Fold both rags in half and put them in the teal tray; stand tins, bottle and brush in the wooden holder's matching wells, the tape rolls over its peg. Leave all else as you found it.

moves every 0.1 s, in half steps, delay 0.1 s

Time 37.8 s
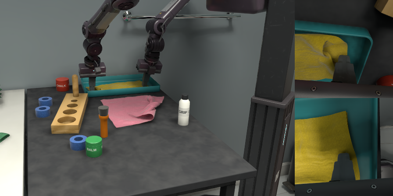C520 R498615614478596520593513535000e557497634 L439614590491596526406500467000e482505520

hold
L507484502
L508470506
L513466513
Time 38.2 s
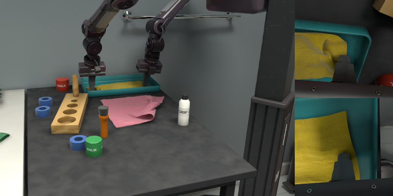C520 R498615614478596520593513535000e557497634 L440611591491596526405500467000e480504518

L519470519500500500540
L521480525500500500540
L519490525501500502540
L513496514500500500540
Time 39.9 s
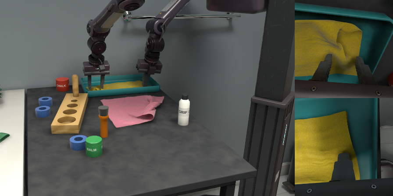C520 R498615614478596520593514535000e557497634 L443614597491596525405500467044e486507527

L501498497
L501496497500500500476
L503496495
hold
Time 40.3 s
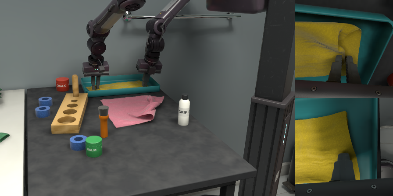C520 R498615614478596520593514535000e557497634 L443615597491596525405500468002e487507528

L501496496
L501496496
L503496497
hold
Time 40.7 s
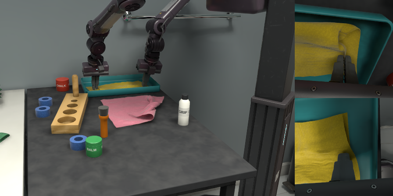C520 R498615614478596520593514535000e557497634 L442614597491596525405500467002e487507528

L504488499
L504478501
L502470506505500503500
L501466510509500503500e477480476
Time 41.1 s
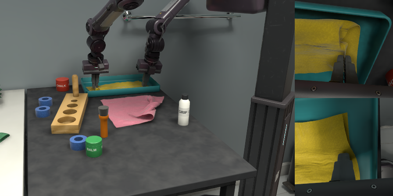C520 R498615614478596520593514535000e557497634 L442612598491596526405500467002e486506527

L501464515511500502500
L501466516511502502500
L501470516
L500478513503500501500
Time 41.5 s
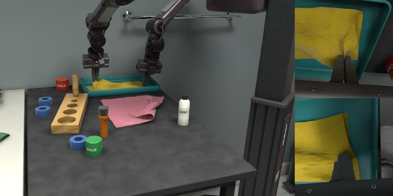C520 R498615614478596520593514535000e557497634 L442605601489594533405500468002e480502520

L501488508
hold
hold
hold
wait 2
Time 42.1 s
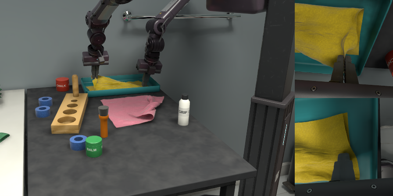C520 R498615614478596520593514535000e557497634 L441603603489593534405500468002e480501521

L503498497
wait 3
L499508504503500501500
L496520512505500503500
L494526515506500504500
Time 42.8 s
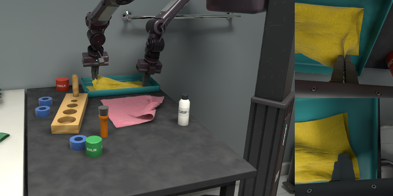C520 R498615614478596520593514535000e557497634 L441605604488593535405500468002e482502522

L494526513506500504500
L499524503
L505520490503498501500
L508512480
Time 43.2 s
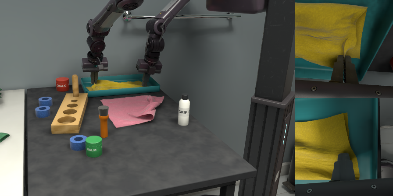C520 R498615614478596520593514535000e557497634 L440610606486592538405499468002e485506526

L511506475
L509502476
L510500480
L508498487
